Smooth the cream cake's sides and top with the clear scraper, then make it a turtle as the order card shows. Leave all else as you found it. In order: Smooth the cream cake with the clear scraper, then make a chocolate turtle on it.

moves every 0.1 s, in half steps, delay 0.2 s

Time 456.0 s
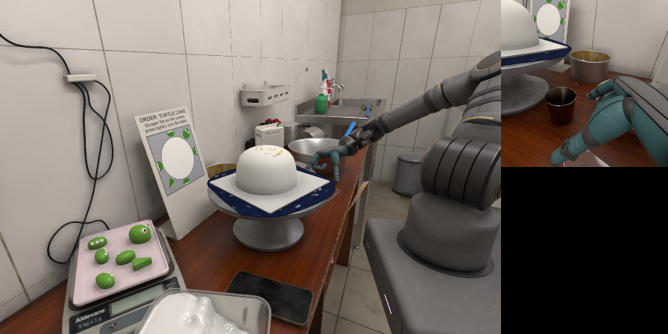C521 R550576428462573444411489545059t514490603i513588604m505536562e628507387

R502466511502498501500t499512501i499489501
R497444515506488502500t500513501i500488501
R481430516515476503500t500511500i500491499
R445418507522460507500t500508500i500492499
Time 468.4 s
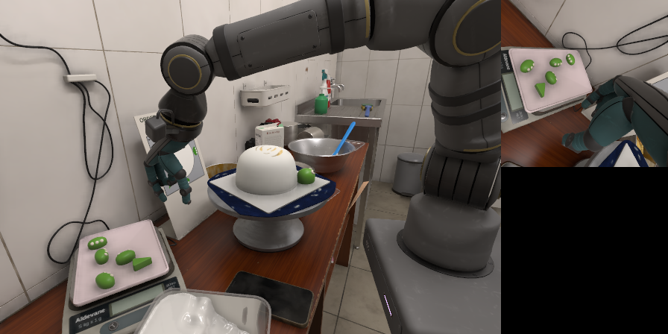C521 R463551347516599493421517559030t512510604i512569605m505537562e555490328

R463560486505546526500
R484536495503526517500
R494516501
hold
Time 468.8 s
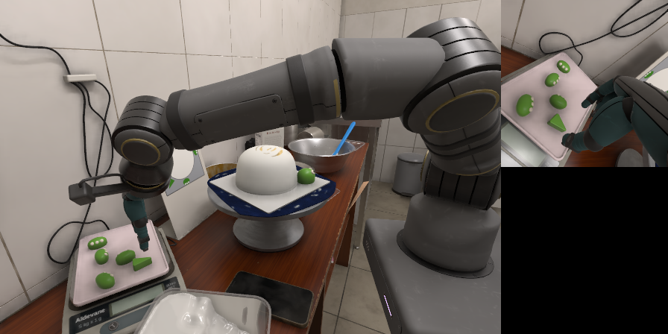C521 R450564341495600495451502587030t512510604i512569605m505537562e546505316

hold
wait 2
R500498503500502500500
R502498504
hold
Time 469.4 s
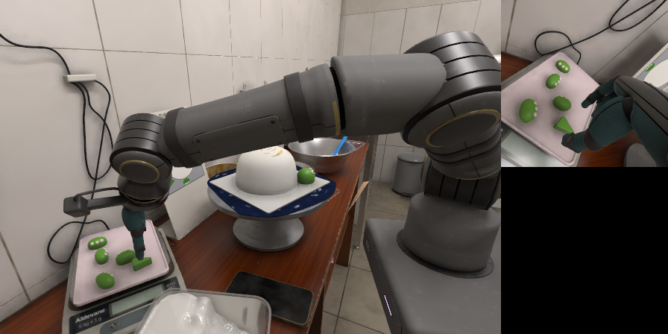C521 R450567341491599495455500589030t512510604i512569605m505537562e545507315

hold
hold
R500514500500504500500t500503500i500497500
R498528499500510500500t500505500i500495500
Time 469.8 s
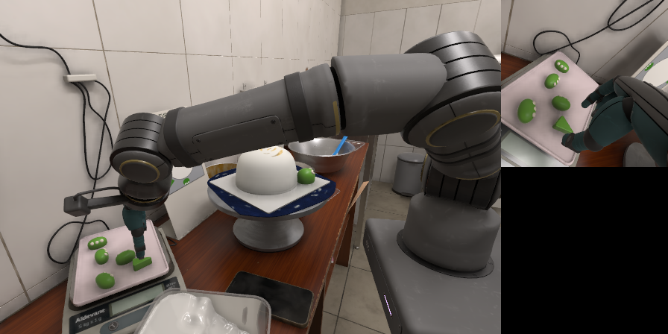C521 R450566341491599495456500590030t512510604i512569605m505537562e545507315

R498540496500512500500t500505500i500495500
R497540498t500505500i500495500
R498534499t500502500
R500524500t501514497i502485497m500500499
